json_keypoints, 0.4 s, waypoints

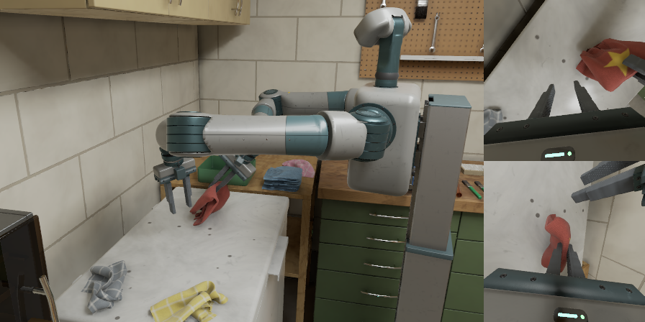R 601 45 133, 64 0 -77, 77 0 64, 13. L 650 195 111, 0 -17 -99, -51 -85 15, 50. Base. Camera -35 1243 665, 38 -87 -30, -91 -40 1
{"right": {"points": [523.3, 44.3, 224.7, 587.9, 44.8, 122.3, 613.1, 44.7, 143.4]}, "left": {"points": [650.4, 215.7, 228.8, 632.4, 165.5, 115.8, 667.6, 224.8, 105.3]}, "base": [0.0, 0.0, 0.000]}

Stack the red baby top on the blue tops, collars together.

{"right": {"points": [532.8, 13.5, 303.6, 599.6, 13.9, 203.1, 619.9, 13.9, 220.0]}, "left": {"points": [650.3, 215.7, 228.7, 632.3, 165.6, 115.6, 667.6, 224.8, 105.3]}, "base": [0.0, -0.1, 0.000]}
